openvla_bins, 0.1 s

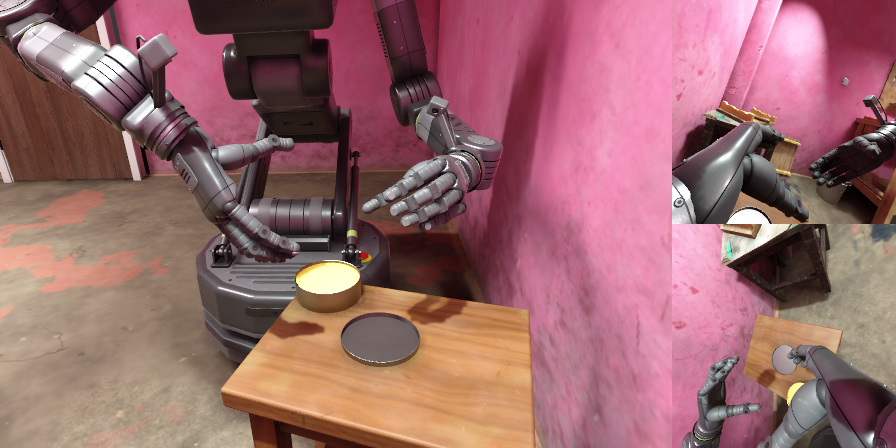R -55 -34 533, 87 11 48, 6 94 -33, 96, tips 15 -21 118, 21 115 118, 4 115 120, -13 116 116, -28 114 96. L 58 -26 549, -87 45 -18, -18 4 98, 96, tips 15 10 124, 21 -103 125, 4 -104 125, -13 -104 121, -28 -102 104. Camera 774, -5 -92 -40

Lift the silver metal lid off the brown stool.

128 128 128 128 128 128 255 128 128 128 128 128 128 128 128 128 128 128 128 128 128 128 127 130 128 129 137 119 254 128 128 128 128 128 128 128 128 128 128 128 128 128 128 128
